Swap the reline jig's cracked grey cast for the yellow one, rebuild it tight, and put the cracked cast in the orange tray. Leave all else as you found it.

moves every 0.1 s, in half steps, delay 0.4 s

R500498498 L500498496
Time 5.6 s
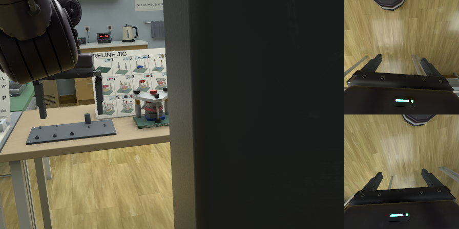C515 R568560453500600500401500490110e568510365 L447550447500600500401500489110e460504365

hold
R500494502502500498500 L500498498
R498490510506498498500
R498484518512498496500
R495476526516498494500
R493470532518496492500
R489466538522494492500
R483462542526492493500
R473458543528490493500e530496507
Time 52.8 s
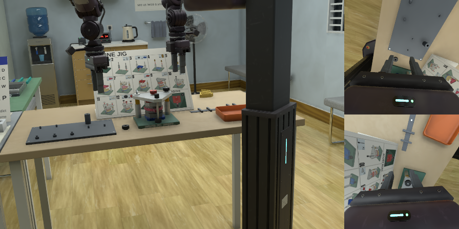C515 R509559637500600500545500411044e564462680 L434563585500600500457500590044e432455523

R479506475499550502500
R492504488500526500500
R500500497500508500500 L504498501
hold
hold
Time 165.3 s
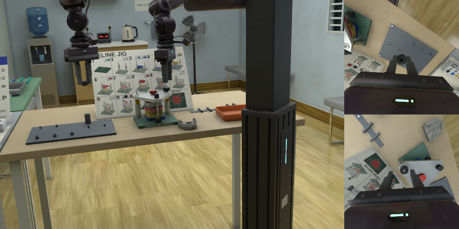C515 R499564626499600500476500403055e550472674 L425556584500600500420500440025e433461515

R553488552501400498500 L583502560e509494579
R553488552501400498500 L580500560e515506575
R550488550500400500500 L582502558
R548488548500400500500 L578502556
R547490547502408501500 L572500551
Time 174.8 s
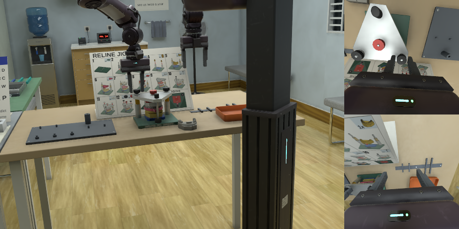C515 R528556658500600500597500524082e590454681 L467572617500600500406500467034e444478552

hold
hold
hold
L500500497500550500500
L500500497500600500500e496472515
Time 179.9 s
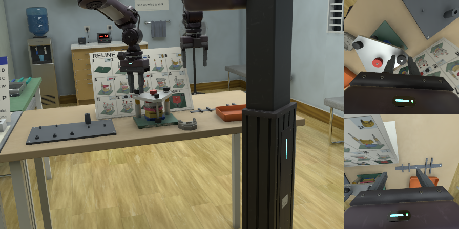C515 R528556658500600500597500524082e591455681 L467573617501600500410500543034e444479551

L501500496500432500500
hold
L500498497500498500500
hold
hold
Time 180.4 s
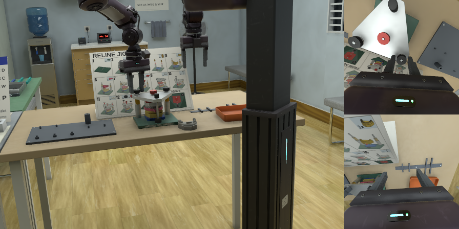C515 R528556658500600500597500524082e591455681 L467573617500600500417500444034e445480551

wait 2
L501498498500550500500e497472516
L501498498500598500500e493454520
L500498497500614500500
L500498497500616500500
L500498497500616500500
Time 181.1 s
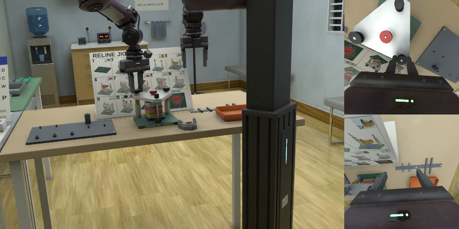C515 R528556658500600500597500524082e591455681 L467573617500600500420500441027e445481551

L500498497502616501500
L500498497502616501500
L500498497500616500500
L500498497500616500500e506466521
L500498497500618500500
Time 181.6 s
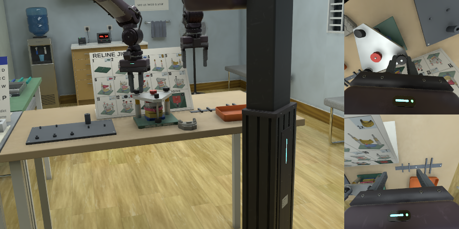C515 R528556658500600500597500524082e591455681 L468573617500600500408500539027e443471555

L500498497500618500500e511462525
L498498499501616498500
L498498499500616500500
L498498499502616501500e518460528
L498498499501616498500e515468523
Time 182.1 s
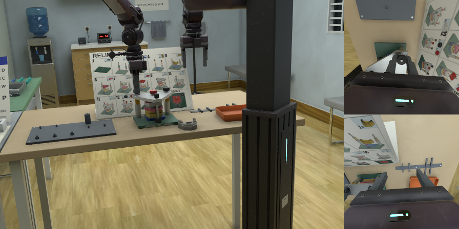C515 R528556658500600500597500524082e591455681 L468573617500600500496500600027e444463560

L500498500500616500500e508492512
L500498500502616501500e500504503
L500498500501616498500e500506500
L500498500501616498500e500500503
L500498500501616498500e502498504
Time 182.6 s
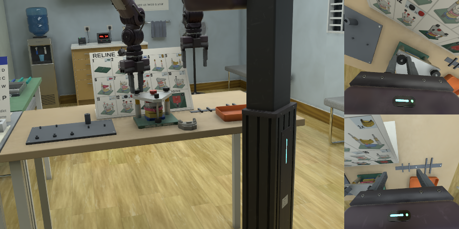C515 R528556658500600500597500524082e591455681 L468573617500600499588500547027e448452566

L500498500501616498500e502502501
L501498498501608498510e497506497
L501498498501566498507
L501498498501522498500
hold
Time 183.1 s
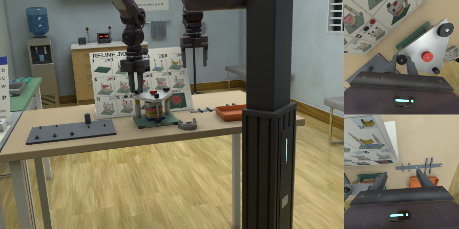C515 R528556658500600500597500524082e591455681 L467573617499600499581500441027e448452566

L501498498500500500500
hold
hold
hold
L501500496500450500500
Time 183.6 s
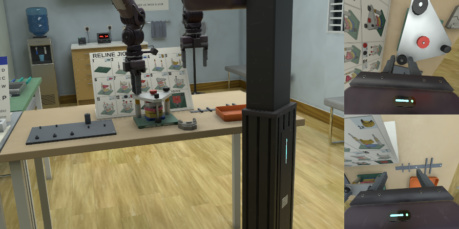C515 R528556658500600500597500524082e591455681 L467573617500600500540500409037e448452566

L501500496500402500500
L500500494500388500500
L500498497500386500500
L500498497500386500500
L500500497500386500500
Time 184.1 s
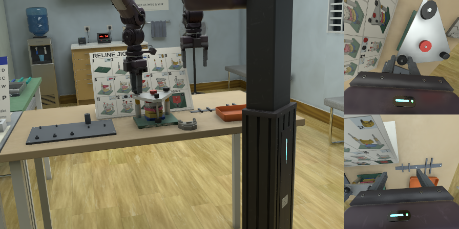C515 R528556658500600500597500524082e591455681 L468573617499600500563500422034e447453565

L503500497500386500500
L501500498500386500500
L500500497500386500500
L501498496500386500500
L503498497500386500500e502526491
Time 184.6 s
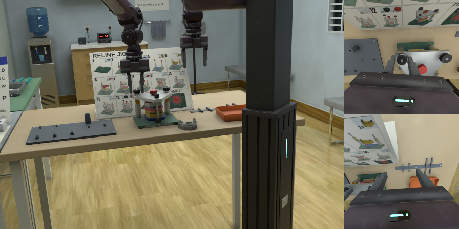C515 R528556658500600500597500524082e591455681 L467573617500600499598500520034e444464559

L500500497499386502500
L500498497499386502500
L501498498500386500500
L501500498500386500500e504514495
L501500496500386500500e503506500
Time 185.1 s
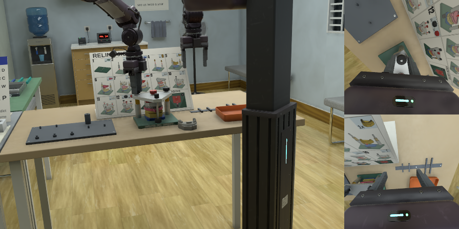C515 R528556658500600500597500524082e591455681 L467573617501600500526500597034e444473554

L500498497502386501500e500498503
L500498497500386500500
L500498497500386500500e503504503
L501500496500386500500e502498504
L501498498500386500500e502498504
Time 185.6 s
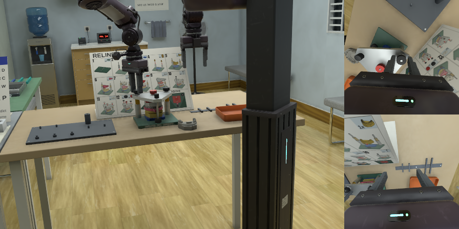C515 R528556658500600500597500524082e591455681 L467573617501600500426500567034e444479552

L501498498500386500500e502498504
L500498497500386500500e502500504
L501500496500394500466
L501500496500434500500
hold
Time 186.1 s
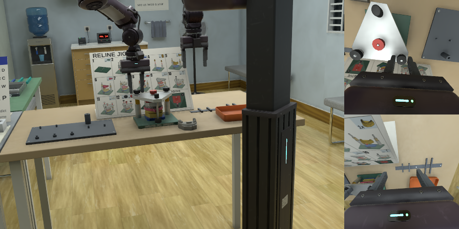C515 R528556658500600500597500524082e591455681 L467573617500600500407500464034e444480551

hold
hold
hold
L500498497500508500500
L501498498500546500500
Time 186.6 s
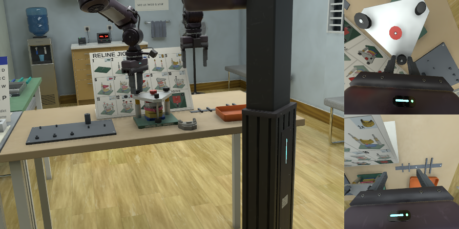C515 R528556658500600500597500524082e591455681 L467573617500600500445500417027e445482551

L501498498501588498500e495476512
L501498498501604498500
L501498498500608500500
L500498497502608501500
L500498497503608500500e497470513
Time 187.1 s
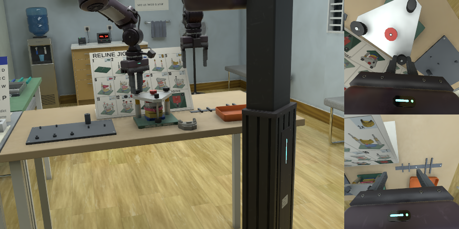C515 R528556658500600500597500524082e591455681 L467573617500600500426500433026e445481551

L500498497500608500500
L500498497500608500500
L500498497500608500500e503464521
L500498497500608500500
L500498497500608500500
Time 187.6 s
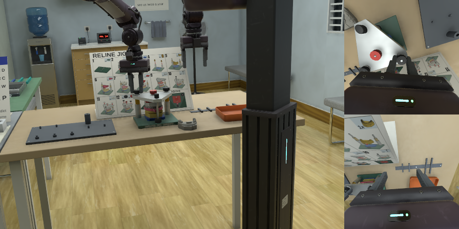C515 R528556658500600500597500524082e591455681 L468573617500600501405500530026e443473554

L500498497502608501500
L500498497503608500500e509468523
L498498499501608498500
L498498499502608501500
L498498499502606501500
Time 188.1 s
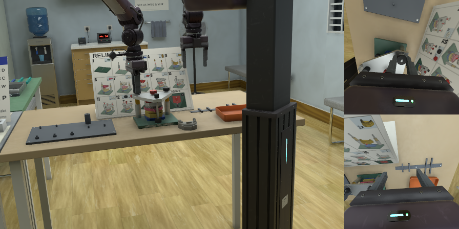C515 R528556658500600500597500524082e591455681 L468573617501600500478501597025e444464559

Re497498500 L498498499500608500500e508486512
L498498499502600501500e502502504
L498498499503562500500
hold
hold
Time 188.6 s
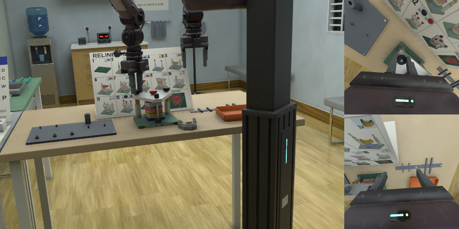C515 R528556658500600500597500524082e591455681 L468573617500600499573500569025e447455565

hold
L500498500500516500500
Re497500500 L500498500500532500500e502504501
L500498500503536500500e495512496
L500498500503536500500
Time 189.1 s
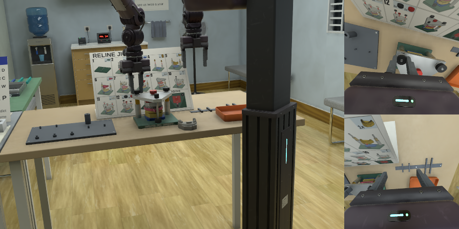C515 R528556658500600500597500524082e591455681 L468573617500600499593500536025e447454565

L500498500501536498500
L500498500500538500500e503502503
L500498500501538498500
Re496502499 L500498500501536498500e500502500
L500498500502538501500
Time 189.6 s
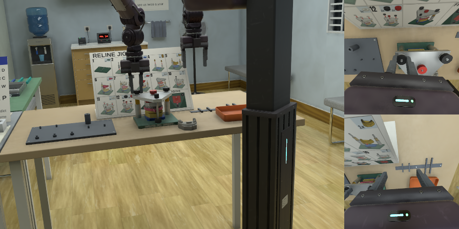C515 R528556658500600500597500524082e591455681 L467573617500600499600500507025e447455565

L500498500503538500500e499504502
L500498500501538498500e497510497
L500498500501538498500
L500498500501538498500
L500498500500538500500e500508500
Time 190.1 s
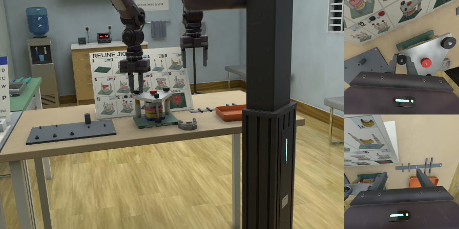C515 R528556658500600500597500524082e591455681 L467573617500600499596500471025e448454566

Re493494502 L501498498502528501500
L501498498503518500500
L501498498501516498500
L501498498500516500500
L501498498500516500500
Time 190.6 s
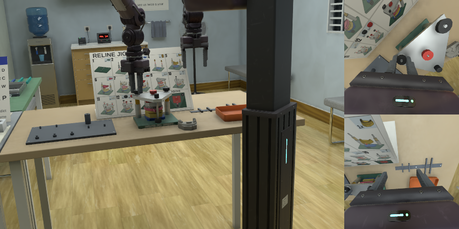C515 R528556658500600500597500524082e591456681 L467573617500600499581500441025e447454565

L501498498500516500500
L500498497500498500500
hold
hold
hold
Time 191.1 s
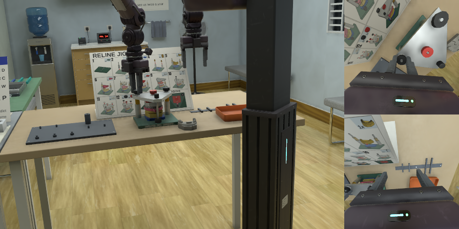C515 R528556658500600500597500524082e591454681 L467573617500600499573500432025e448454565

hold
L500498497500496500519
hold
hold
hold
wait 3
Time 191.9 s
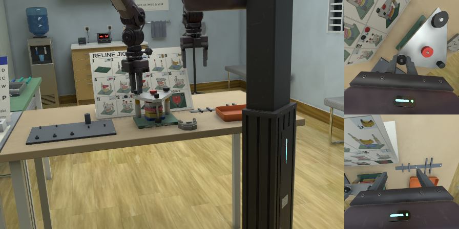C515 R528556658500600500597500524082e591454681 L467573617500600499574500433025e447454565

hold
L503476497
L500452494503500500500
L488448487
R499498492 L475456477
R496502471 L457470464
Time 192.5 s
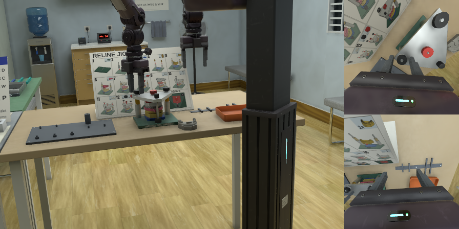C515 R528556658500600500597500524082e591454681 L467573617500600499575500434044e447454565

R491504445 L439482451
R485508419 L425488440e466494432
R481510398 L416488432e462510415
R481510392 L414486428500498500500e467512409
R482512391 L416486429e476510414
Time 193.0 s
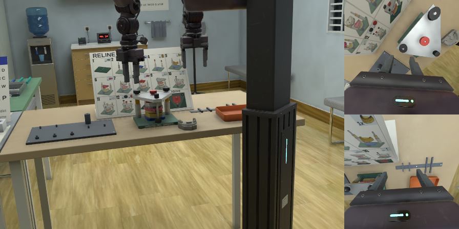C515 R528556656500600500597500524082e589455681 L462562613499600500575501434044e443445557

R485512391 L418486430e483508421
R484512392 L421486436e490502431
R484512395 L439488451e494504448
R483510394e384522442 L459492465e500510466
R485512401e389512433 L480496480e500510484
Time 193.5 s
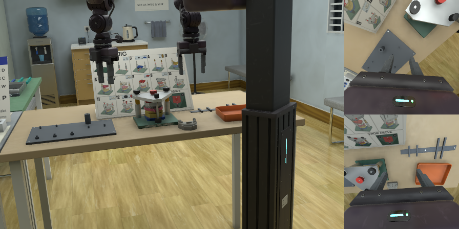C515 R523560629500600500597500524082e566460681 L439558595500600501575501434044e434446534

R487514410e411518432
R491526424
R495544441
R499562467
R499572486e509550484
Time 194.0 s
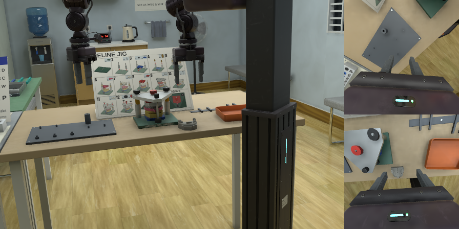C515 R518563600500600500597500524082e535468666 L424556582500600501575500434044e432447519

R501564496e516544493
R504548501
R503524503
R503506500
hold
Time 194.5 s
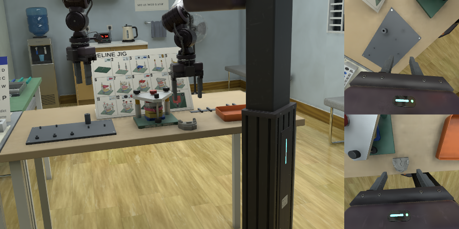C515 R516577586500600500597500524082e526480654 L424556583500600500575500434044e432447520

hold
hold
hold
L504498501
R503500503 L505498504
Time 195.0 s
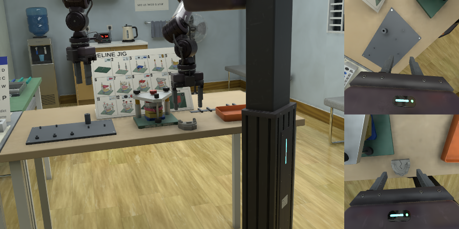C515 R516584586500600500597500524082e527484653 L424556583500600500575500434044e432447520

hold
R502498501
hold
hold
hold
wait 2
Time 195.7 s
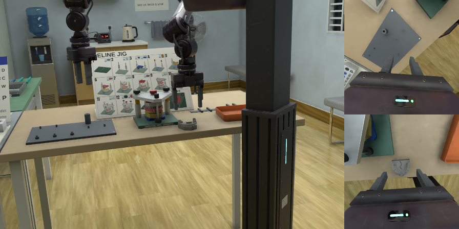C515 R516584587500600500597500524082e528484653 L424556583500600500575500434044e432447520

R501526498
R501550496500502500500
R501556496
R501554498
R501548498
R503540500
R503522500
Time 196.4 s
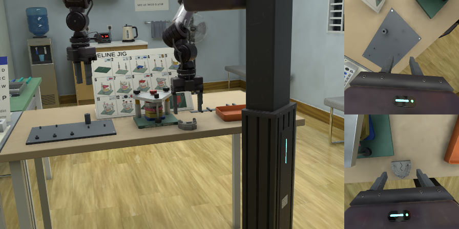C515 R516589586500600500597500523082e528487652 L424556583500600500575500434044e432447520

hold
hold
R502498501500500500480
hold
hold
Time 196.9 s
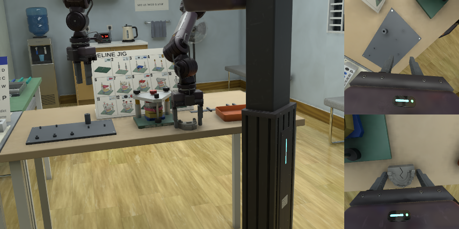C515 R516601586500600500597500523082e530493649 L424556583500600500575500434044e432447520

hold
hold
hold
hold
hold
R503474500e494484508
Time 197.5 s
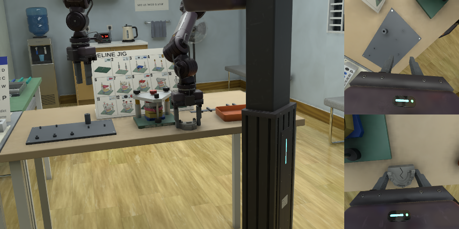C515 R516601586500600500597500523071e530492649 L424556583500600500575500434044e432447520

R504448501e491472516
R513438506e499470523
R524442512e505472528
R541460519e517478533
R559478529e530484539
R577488539e544484547
R592492546e572494558
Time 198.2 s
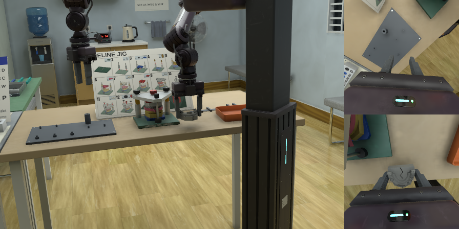C515 R517590587500600500597500523071e529488652 L424556583500600500575500434044e432447520

R598492549e610508565
R599492550e642506565
R599492550e662492556
R598492549e678474543
R596492547e684452524
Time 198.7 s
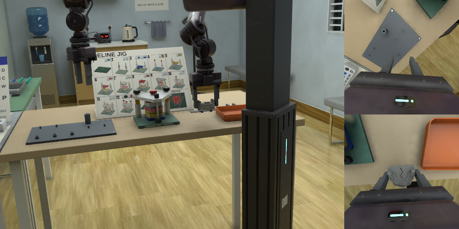C515 R536585597500600500597500523071e540484664 L424556583500600500575500434044e432447520

R590494545e676436505
R570494535e639442487 L501498498
R546494523e596458482
R524496512
hold
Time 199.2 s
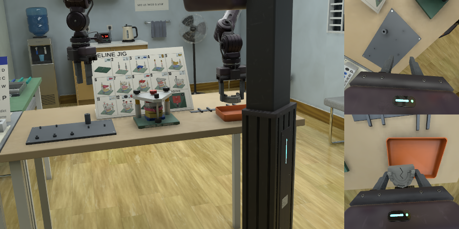C515 R563583611500600500597500523071e585480677 L425556583500600500575500434044e432447520

hold
hold
hold
hold
R504500495
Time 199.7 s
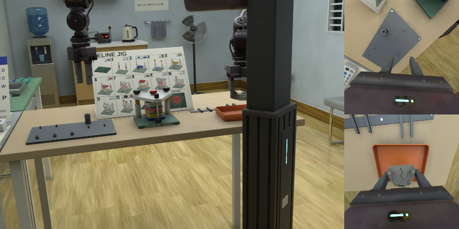C515 R571583616500600500597500523071e607470674 L425556583500600500575500434044e432447520

R504502495
hold
R503498497
hold
hold
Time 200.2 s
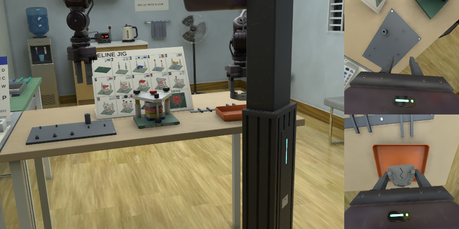C515 R571583616500600500597500523071e607471674 L425556583500600500575500434044e432447520

R499522502
R497544503e482528500
R497552503e490534494
R499550502e492534491
R500546500e492532491
R501540498e496528492
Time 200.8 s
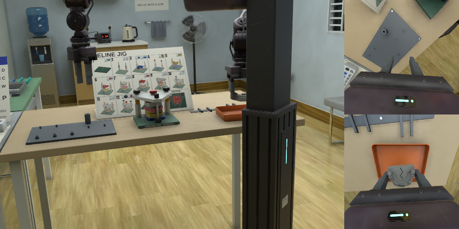C515 R571585616500600500597500523071e606472674 L425556583500600500575500434044e432447520

R500526497e498518493
R501512498e497508497
hold
hold
hold
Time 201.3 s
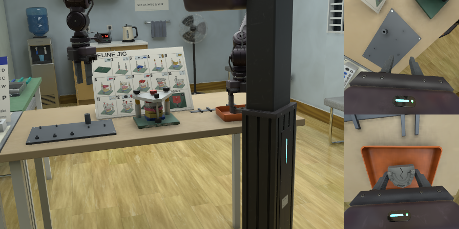C515 R571599616500600500597500523071e603481672 L425556583500600500575500434044e432447520

R501498498
hold
hold
hold
R501500498500500500510
R501500498500500500509
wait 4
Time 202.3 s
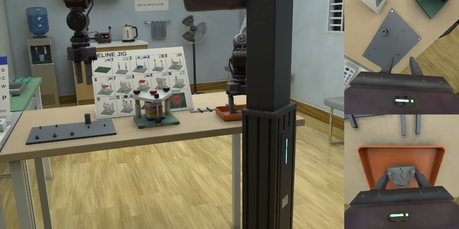C515 R571600616500600500597500523071e603482672 L425556583500600500575500434044e432447520

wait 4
R500498500
hold
hold
R501480498
R500458500
R500436500
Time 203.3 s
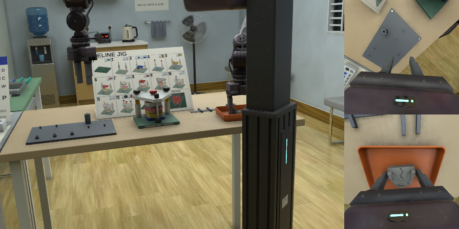C515 R571600616500600500597500523080e603482672 L425556583500600500575500434044e432447520

R501420498
R503414497
R503420497
R503438500
R503460500
